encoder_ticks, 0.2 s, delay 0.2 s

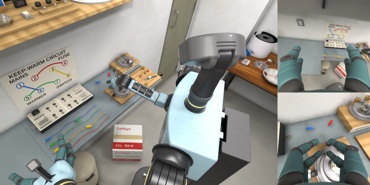R joints 1 6 2 102 -23 -67 130, 532 -370 78, 56 -45 -69, -61 -79 2, 23, tips 19 -20 131, 19 20 131, -19 15 130, -19 -13 129. L joints -2 55 58 141 -86 89 -73, 384 316 487, 81 -37 -46, -35 -93 12, 112, tips 19 66 131, 19 -66 131, -19 -66 131, -19 66 131. Torso joints 874. Base. Camera 124 412 976, 18 -64 -75, -93 -36 8
2063,2120,2066,3213,1792,1280,3523,23,19,-20,131,19,20,131,-19,15,130,-19,-13,129,2021,2678,2706,3658,1065,3056,1220,112,19,66,131,19,-66,131,-19,-66,131,-19,66,131,874,0,0,2048

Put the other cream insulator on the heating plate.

2061,2117,2066,3193,1784,1300,3533,24,19,-20,131,19,20,131,-19,12,130,-19,-10,128,2021,2678,2706,3658,1065,3056,1220,112,19,66,131,19,-66,131,-19,-66,131,-19,66,131,874,0,0,2048
